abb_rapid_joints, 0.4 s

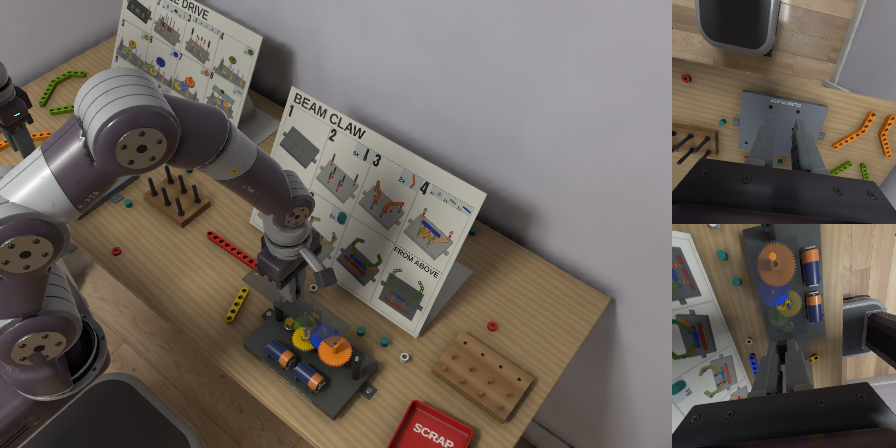R joints 21 15 34 100 1 31 -112, 389 -313 142, -1 1 -100, -100 0 1, 11. L joints 26 -1 36 121 1 23 -26, 291 300 156, 0 -1 -100, -1 100 -1, 23. Torso joints 646. Base. Camera -15 -738 1029, 49 40 -78, 64 -77 0
T_ROB_R: MoveAbsJ [21.1,14.9,34.2,99.9,1.1,31.4,-112.1], vmax, fine, tool0;
T_ROB_R: g_MoveTo 11.1;
T_ROB_L: MoveAbsJ [26.0,-0.5,36.4,121.4,0.7,22.9,-26.3], vmax, fine, tool0;
T_ROB_L: g_MoveTo 23.2;
Set_torso [645.9];
Set_base [0.0,0.0,0.0];

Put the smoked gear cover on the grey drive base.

T_ROB_R: MoveAbsJ [27.0,20.4,34.5,95.4,0.7,29.7,-117.4], vmax, fine, tool0;
T_ROB_R: g_MoveTo 0.2;
T_ROB_L: MoveAbsJ [26.0,-0.5,36.5,121.4,0.5,22.8,-26.1], vmax, fine, tool0;
Set_base [-0.2,-0.2,0.0];
